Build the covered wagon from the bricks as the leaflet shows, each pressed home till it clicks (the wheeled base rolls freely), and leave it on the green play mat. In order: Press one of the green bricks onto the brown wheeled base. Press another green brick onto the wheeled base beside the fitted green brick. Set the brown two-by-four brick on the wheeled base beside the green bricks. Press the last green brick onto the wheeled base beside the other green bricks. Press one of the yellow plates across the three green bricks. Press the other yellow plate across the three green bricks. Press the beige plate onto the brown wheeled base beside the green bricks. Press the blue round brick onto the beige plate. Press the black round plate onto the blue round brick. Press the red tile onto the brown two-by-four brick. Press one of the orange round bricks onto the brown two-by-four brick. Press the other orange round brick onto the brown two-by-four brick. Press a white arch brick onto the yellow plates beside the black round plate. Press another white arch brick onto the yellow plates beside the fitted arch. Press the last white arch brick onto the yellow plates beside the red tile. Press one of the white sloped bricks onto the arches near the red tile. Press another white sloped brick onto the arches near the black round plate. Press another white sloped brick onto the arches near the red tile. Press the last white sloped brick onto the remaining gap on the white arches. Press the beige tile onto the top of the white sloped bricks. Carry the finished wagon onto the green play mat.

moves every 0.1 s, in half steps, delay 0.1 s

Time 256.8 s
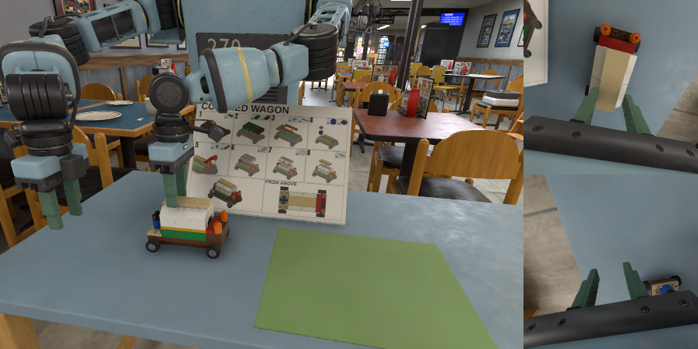C523 R413573367500600499515501599040e386500437 L458575390500600498488498401041e527501420

hold
hold
L500502500500500500460
hold
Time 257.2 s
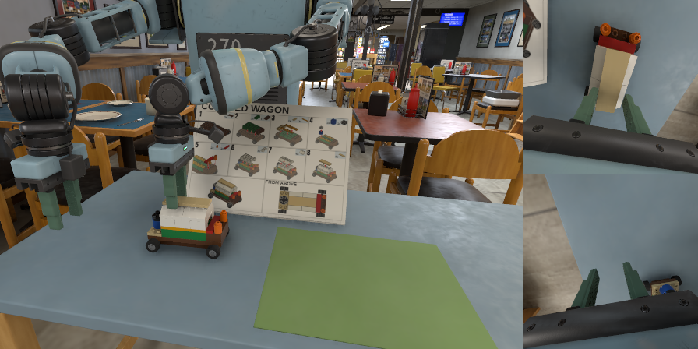C523 R413573367500600499515501599040e386500437 L458576390500600498488498401033e527501420

hold
hold
L500500502
L500494502
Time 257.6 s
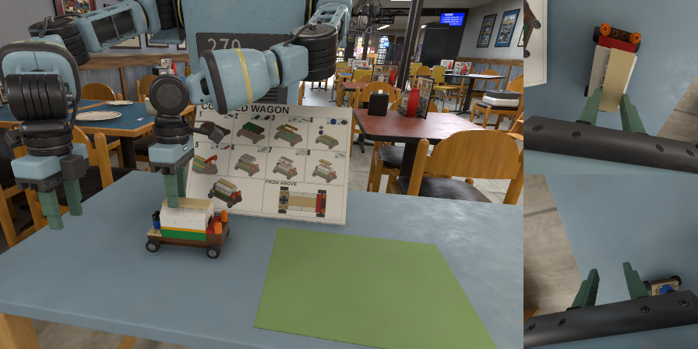C523 R413573367500600499515501599040e386500437 L458576390500600498488498401031e527501420

L500488500
L500490500
L502496500
hold
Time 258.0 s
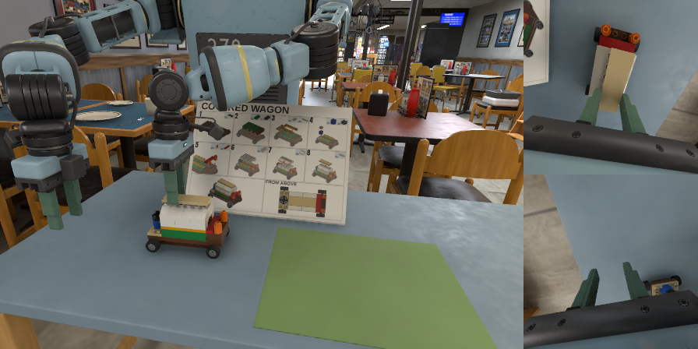C523 R413573367500600499515501599040e386500437 L458574390500600498488498401031e528500420

L500500500
hold
L507502507
L516504511
L514506508
